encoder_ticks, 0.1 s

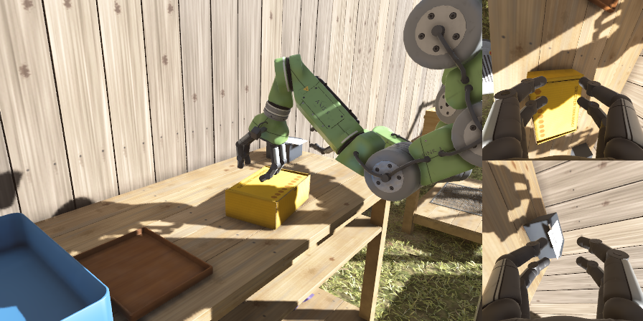R joints 46 -14 12 97 86 -48 -50, 534 -435 109, 99 -11 -14, 11 -23 97, 45, tips 18 -31 147, 18 30 147, -18 30 146, -18 -30 147. L joints -13 -31 73 86 48 -139 -115, 473 130 165, 34 1 -94, 94 3 34, 49, tips 19 32 146, 18 -33 147, -18 -33 147, -18 33 147. Torso joints 703. Base. Camera 30 887 480, 51 -80 -32, -84 -54 0
2566,1885,2184,3148,3022,1504,1483,45,18,-31,147,18,30,147,-18,30,146,-18,-30,147,1903,1695,2873,3030,2598,465,742,49,19,32,146,18,-33,147,-18,-33,147,-18,33,147,703,0,0,2048

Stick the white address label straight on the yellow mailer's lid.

2614,1917,2192,3134,3004,1384,1431,45,18,-31,147,18,30,147,-18,31,147,-18,-30,147,1903,1695,2873,3030,2598,464,742,50,19,33,146,18,-33,147,-18,-33,147,-18,34,147,703,0,0,2048
